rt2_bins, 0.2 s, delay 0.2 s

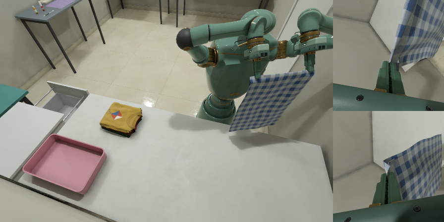R 432 -122 464, 70 0 -71, -71 -1 -70, 2. L 431 117 470, 70 1 -71, -71 -1 -70, 2. Base. Camera 968 -567 964, -62 5 -78, 12 99 -3

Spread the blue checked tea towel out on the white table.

0 128 128 128 128 128 128 255 128 128 128 128 128 128 255 120 121 119
